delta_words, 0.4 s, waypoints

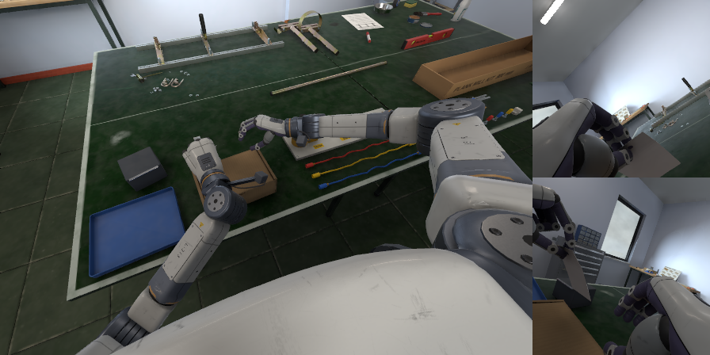R -62 516 506, -69 72 -11, -70 -61 36, 34, tips 15 22 124, 21 71 125, 4 72 125, -12 72 121, -27 74 110. L -175 450 407, -36 64 67, 30 77 -57, 0, tips 15 -42 124, 24 -54 125, 6 -53 125, -10 -42 56, -22 -41 51. Base. Camera 1424, 0 82 57, 100 0 0

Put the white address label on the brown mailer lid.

R right 0 open 1t500500500i500500500m500500500r500500500l500500500 L right 62 down 20 away 9 cw 3t501490497i499505498m500506497r500498499l500500500 B500500500
